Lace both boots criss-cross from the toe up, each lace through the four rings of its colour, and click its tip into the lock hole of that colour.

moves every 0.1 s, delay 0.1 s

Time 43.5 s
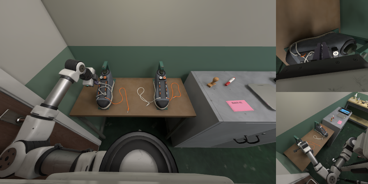C551 R424619368502591542501458591005e411588256

R464483500494521509500
R466469501492526512500e500471520
R472454502493524511500
R478445503495519507500
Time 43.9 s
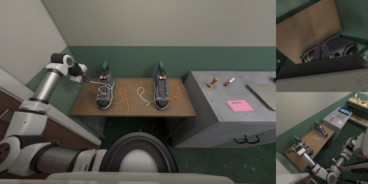C551 R410610368502594534534468588005e411577262

R480439503496515505500
R481439504496514505500
R482440504496513505500
R483442504496513505500
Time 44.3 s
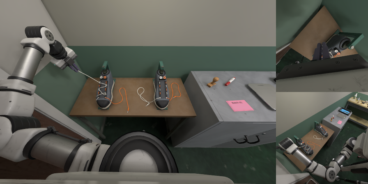C551 R401582370502596527557477579005e414560272

R484448503496512504500
R487460503496512504500
R492492504497512504500
R499524506497513503500
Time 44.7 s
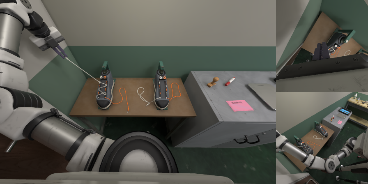C551 R396567371501598522571484568005e420549281

R503549507496512503500
R507559507496512502500
R508563506497511502500
R508563505497511502500
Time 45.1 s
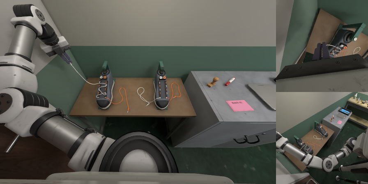C551 R397586374501599517581489557005e417560281

R509563506497511502500
R509563506497512502500e498535502
R509563506497512502500
R508563507497512501500
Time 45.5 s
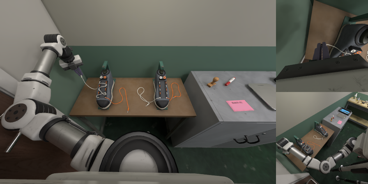C551 R401611376501599512590494543005e416572282

R508560509496514502500
R507560511495518502500
R505552517493524502500
R501542522493527502500
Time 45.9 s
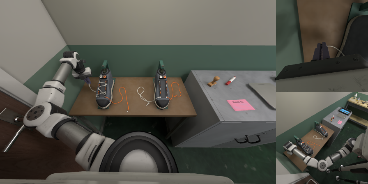C551 R404638381501600504599498517005e420582290

R500530521495518502500
R500520517498507501500
R500511510
R500504504500500500510
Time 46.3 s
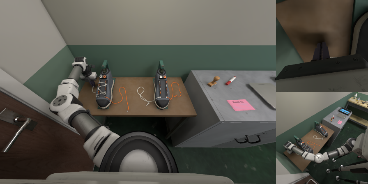C551 R404648388500600500600500501005e427585301

hold
hold
hold
R500500500502500500500
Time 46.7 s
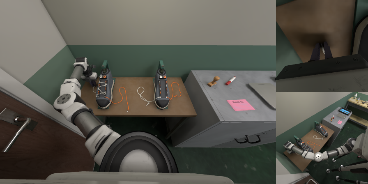C551 R404648389500600499600500501015e428585302

R500500499511500500500
R499499498521500500500
R499497496527500500500
R501497496529500500500
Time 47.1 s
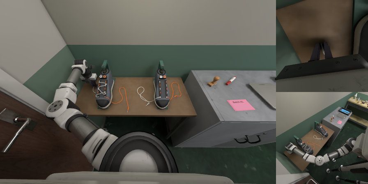C551 R404647388499598519600500501015e418589285

R501497496530501499500e487534438
R501497496530501499500e496540442
R501498496529500500500e504543447
R501499496528500500500
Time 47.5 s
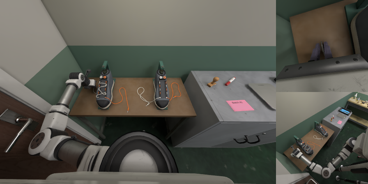C551 R404648386499579561600500501015e416606261

R500500497524500500500
R500501497520500500500
R501501498512500500500
R500501499506500500500
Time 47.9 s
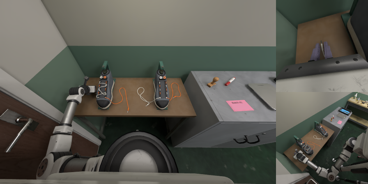C551 R404648385499558581600500501015e421620248

hold
hold
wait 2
R500501500499500500485
hold
